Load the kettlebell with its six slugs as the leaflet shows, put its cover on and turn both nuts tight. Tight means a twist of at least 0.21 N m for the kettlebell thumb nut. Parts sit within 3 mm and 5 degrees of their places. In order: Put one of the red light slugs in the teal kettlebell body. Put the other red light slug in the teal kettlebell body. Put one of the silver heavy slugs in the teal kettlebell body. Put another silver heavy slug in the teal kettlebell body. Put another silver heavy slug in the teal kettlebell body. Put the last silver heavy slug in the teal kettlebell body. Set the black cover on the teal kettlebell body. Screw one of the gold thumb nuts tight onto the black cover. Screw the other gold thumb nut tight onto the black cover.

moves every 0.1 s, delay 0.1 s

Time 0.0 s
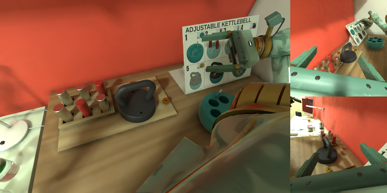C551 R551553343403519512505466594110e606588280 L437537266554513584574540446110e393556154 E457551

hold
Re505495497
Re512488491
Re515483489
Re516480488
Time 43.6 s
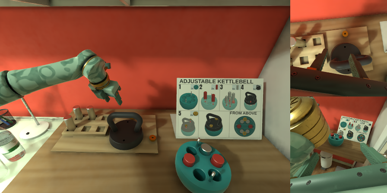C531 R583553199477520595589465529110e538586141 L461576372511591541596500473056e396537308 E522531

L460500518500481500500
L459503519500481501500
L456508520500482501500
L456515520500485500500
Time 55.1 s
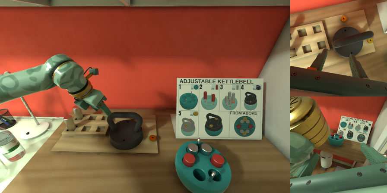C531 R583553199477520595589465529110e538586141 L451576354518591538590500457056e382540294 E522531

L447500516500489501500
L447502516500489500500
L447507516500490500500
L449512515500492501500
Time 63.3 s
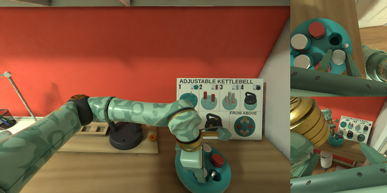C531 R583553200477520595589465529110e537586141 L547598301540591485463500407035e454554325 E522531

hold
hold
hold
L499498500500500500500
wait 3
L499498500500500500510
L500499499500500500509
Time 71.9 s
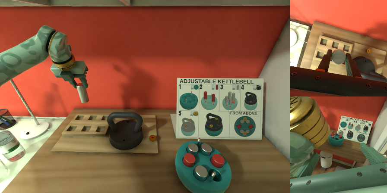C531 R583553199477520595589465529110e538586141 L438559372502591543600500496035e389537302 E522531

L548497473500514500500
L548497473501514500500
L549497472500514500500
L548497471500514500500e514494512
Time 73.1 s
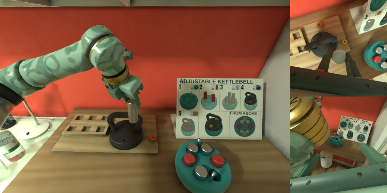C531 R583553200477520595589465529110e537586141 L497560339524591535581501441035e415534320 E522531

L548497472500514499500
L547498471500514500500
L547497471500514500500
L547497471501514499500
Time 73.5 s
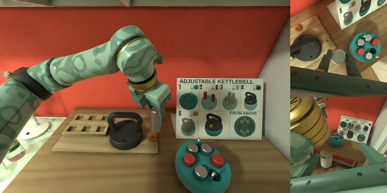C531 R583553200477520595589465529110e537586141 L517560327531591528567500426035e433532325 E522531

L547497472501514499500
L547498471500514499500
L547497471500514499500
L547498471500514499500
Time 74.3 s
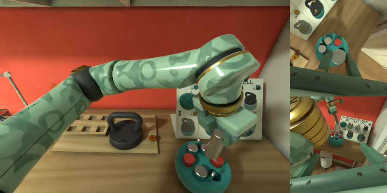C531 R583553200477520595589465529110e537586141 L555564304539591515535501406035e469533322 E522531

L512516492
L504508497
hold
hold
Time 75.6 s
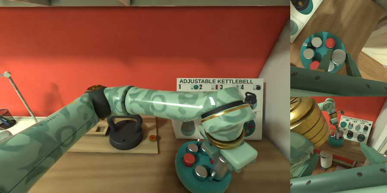C531 R583553200477520595589465529110e538586141 L559582302541590514534500406035e471546322 E522531

L499521499e498513500
L500527499
L500526499
L499522498
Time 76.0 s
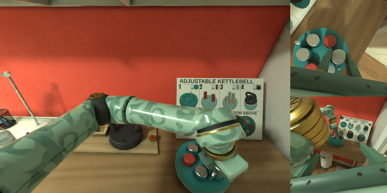C531 R583553199477520595589465529110e537585141 L559593302541590514533499406035e470553321 E522531

L499515498
L499507499
hold
hold
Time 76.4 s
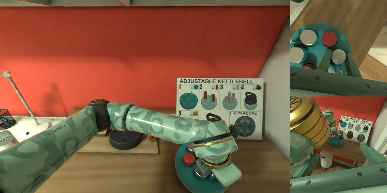C531 R583553199477520595589465529110e537585141 L559598302541590514533500406035e469556321 E522531

L500499498
hold
L500500499500500500510
L500500499500500500509
hold
L499500500499500500500
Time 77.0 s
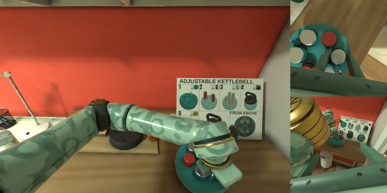C531 R583553199477520595589465529110e537586141 L559598302541590515533500406044e470556321 E522531

L499495500
L500485500
L499471501
L496459502500501500500
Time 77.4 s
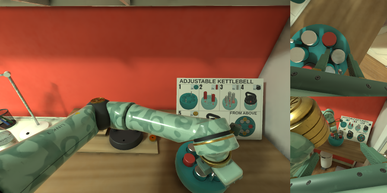C531 R583553199477520595589465529110e537586141 L559594302541590514533499406044e470552322 E522531

L487457509500502500500
L476463517500503500500
L466475525500504500540
L460488529500506501540
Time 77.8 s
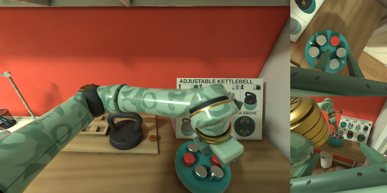C531 R583553199477520595589465529110e537586141 L551577307542590513530500405044e459543325 E522531

L457496531500506501540
L456499532499506501520
L456501532499506501500
L457501532500506500500
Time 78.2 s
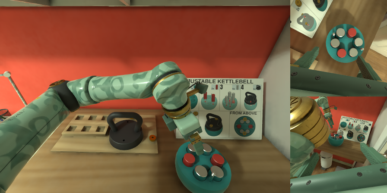C531 R583553199477520595589465529110e538586141 L533575321542590509521499402100e437543326 E522531

L457500531500506500500
L456500531500505501500
L457500531500505501500
L457500531500506501500
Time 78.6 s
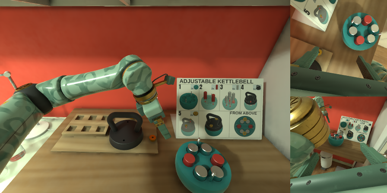C531 R583553199477520595589465529110e538586141 L514575334543590505513500401100e419544322 E522531

L457500532500506501500
L457500532500506501500
L458500530500505500500
L459500529500505500500
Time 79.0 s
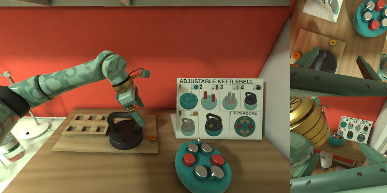C531 R583553199477520595589465529110e538586141 L495575348543590501503499400100e407543316 E522531

L465500525500505501500
L475499518501503501500
L486500510
L494500504500501501500
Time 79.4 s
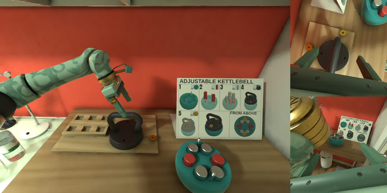C531 R583553199477520595589465529110e538586141 L482575358543590499498500400100e403542314 E522531

hold
L501499500500500500500
hold
L500505499500499500460
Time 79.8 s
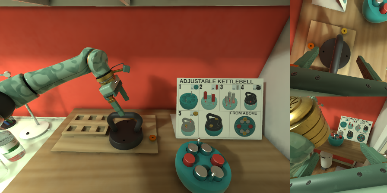C531 R583553199477520595589465529110e537586141 L481575358542591498497500400100e404542314 E522531

L501515499501499500460
L501524500501499500460
L500528500500499500488
L500527500
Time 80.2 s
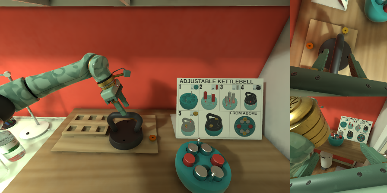C531 R583553199477520595589465529110e538586141 L482583358542591500498500400050e403546314 E522531

L500522499
L500514499
hold
hold
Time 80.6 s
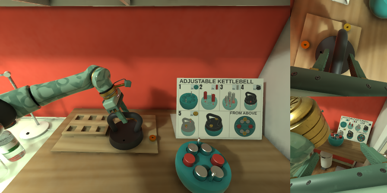C531 R583553199477520595589465529110e538585141 L482591358542591499499500400050e402549313 E522531

L500500500500500500460
L500500500500500500460
L500500500500500500468
hold
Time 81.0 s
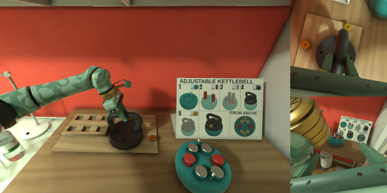C531 R583553199477520595589465529110e538586141 L482591358542591500499500400027e402549313 E522531

L500498499
L500491499
L500481499
L501466499
L502453498
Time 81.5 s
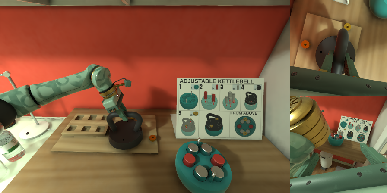C531 R583553199477520595589465529110e538585141 L482587358542591499499499400027e403546313 E522531

L507447496
L513448494
L522453489
L531459484
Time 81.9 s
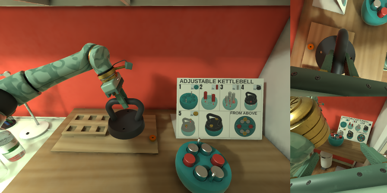C531 R583553199477520595589465529110e538585141 L486567356541591499499499400027e408538316 E522531

L538469479
L542479477
L544488477
L545493476
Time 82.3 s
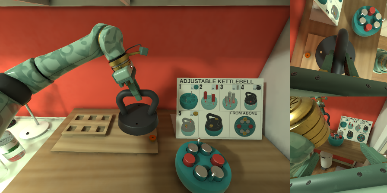C531 R583553199477520595589465529110e537585141 L503557347542591499499500400027e420534321 E522531

L545495475
L544495476
L539496478501501499500
L533496482
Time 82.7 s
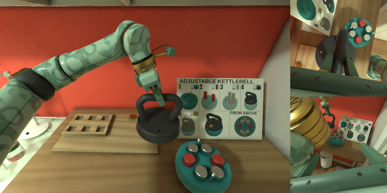C531 R583553199477520595589465529110e537585141 L522556337542591499499500400027e434533325 E522531

L525496486
L517496491
L507496495
L501496498
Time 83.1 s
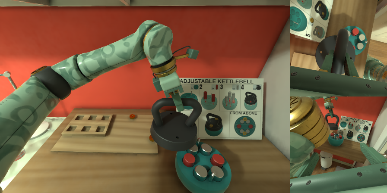C531 R583553199477520595589465529110e537585141 L532556332543590499498500400027e441532325 E522531

hold
hold
L505496494
L512496487
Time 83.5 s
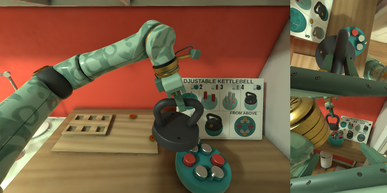C531 R583553199477520595589465529110e537585141 L533556332543590500498500400027e442532325 E522531

L521496479
L526496474
L529496471
L530497471
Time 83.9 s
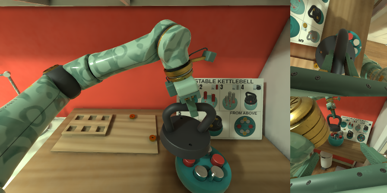C531 R583553199477520595589465529110e537585141 L543556323543590500499500400027e453531325 E522531

L527501473
L522507477e525507496
L512512486e515512498
L503515495e505510500
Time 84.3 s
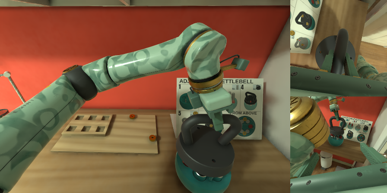C531 R583553200477520595589465529110e537586141 L554560312543590500498501400027e463534324 E522531

L498513500
L498508500
L498506499
L499507499
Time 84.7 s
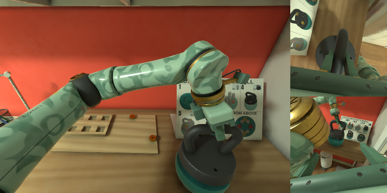C531 R583553200477520595589465529110e537586141 L554567312543590499498500400027e462538324 E522531

L499508499
L499507499
L498505499500500501500
L499502499
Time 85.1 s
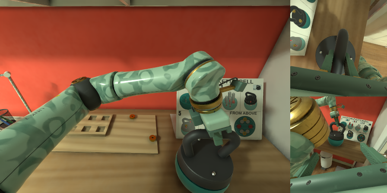C531 R583553200477520595589465529110e537586141 L554571312543590500498500400027e462540324 E522531

L499500499
hold
hold
L499496499
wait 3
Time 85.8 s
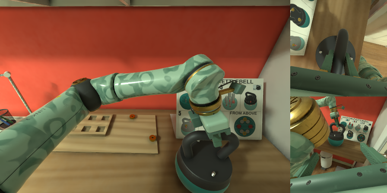C531 R583553200477520595589465529110e537586141 L554572312542591499498500400027e462541324 E522531

L500499500500500500521
hold
hold
hold
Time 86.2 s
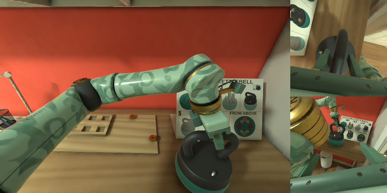C531 R583553200477520595589465529110e537586141 L554572312542591499498500400048e462541324 E522531

L499497499
L499489499
L498478501500499500500
L495466506500497500500
L488465514500494500508
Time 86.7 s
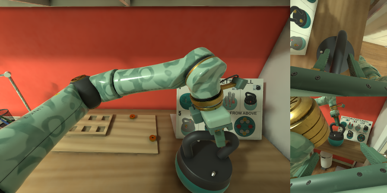C531 R583553200477520595589465529110e537586141 L554565313542591500500500400048e462535324 E522531

L478478526500488500500
L469491535499483501500
L466498539499482501500
L466499539500482501500
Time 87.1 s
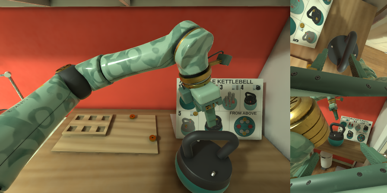C531 R583553200477520595589465529110e537586141 L543557325541591507519499402056e451531325 E522531

L467499538500482501500
L467499538500481501500
L466500539500481502500
L466500538500482502500
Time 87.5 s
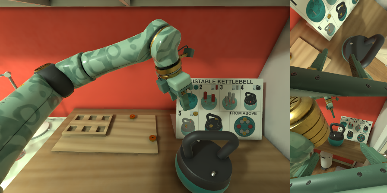C531 R583553200477520595589465529110e537586141 L529557342537591518545499411056e440530325 E522531

L466499538500482501500
L466499538500481501500
L466499538499481501500
L466499538500482501500e488501498
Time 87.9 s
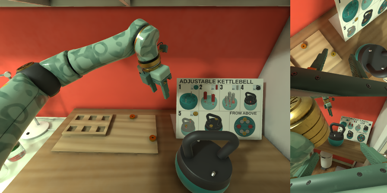C531 R583553200477520595589465529110e537586141 L512557361528592526571499429056e432529324 E522531

L466500537500482501500
L465504537500482501500
L466511536500483501500
L470521533500485501500
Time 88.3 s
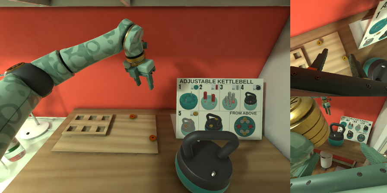C531 R583553200477520595589465529110e537586141 L499558375520593532585499448056e428531324 E522531

L476533527500489501500
L482542520500494501500
L487548513
L491550509
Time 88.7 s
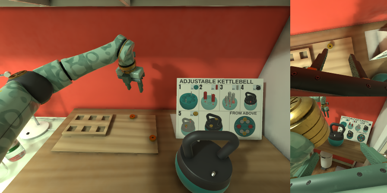C531 R583553200477520595589465529110e537586141 L489573386515593533592500460056e425539324 E522531

L493550508501500500500
L493550508
L493548507
L493541506
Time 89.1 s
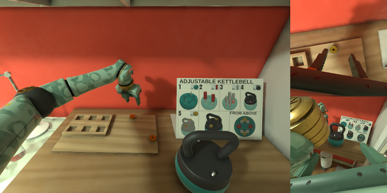C531 R583553200477520595589465529110e537586141 L486596390515593534592500461056e424550323 E522531

L495530504
L497518503
L499508501
hold
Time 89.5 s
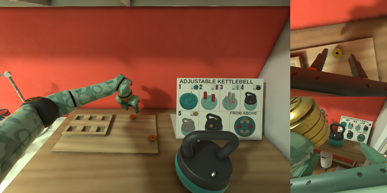C531 R583553200477520595589465529110e537586141 L484607392515593534592500461056e424555322 E522531

hold
hold
L500507501500500500490
L500514501
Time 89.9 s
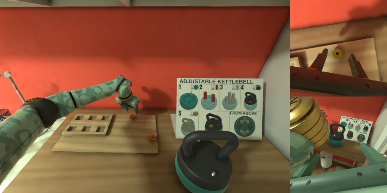C531 R583553200477520595589465529110e537586141 L484609392515593534592500461046e425556322 E522531

L500518501501500500500
L500517501
L500515500
L500511500
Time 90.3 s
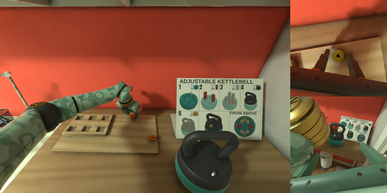C531 R583553200477520595589465529110e537586141 L484616392515593535592500460046e426559322 E522531

hold
L500501499
hold
L499500500500500500469
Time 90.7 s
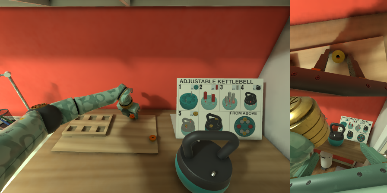C531 R583553200477520595589465529110e537586141 L485618392515593535592500461046e426560322 E522531

hold
hold
hold
L500494500
L500485500
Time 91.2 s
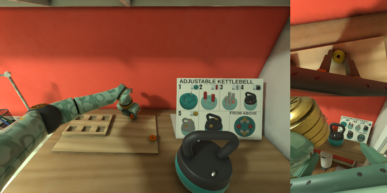C531 R583553200477520595589465529110e537586141 L484616392515593535592500461031e426560322 E522531

L502472497
L504461492
L508461482
L513470469499499500500
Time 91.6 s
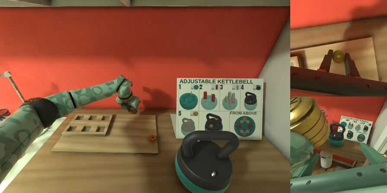C531 R583553200477520595589465529110e537586141 L486603388515592535592500461031e423553322 E522531

L518480459
L519487454500499500500
L519491452500499500500
L519492451499499500500
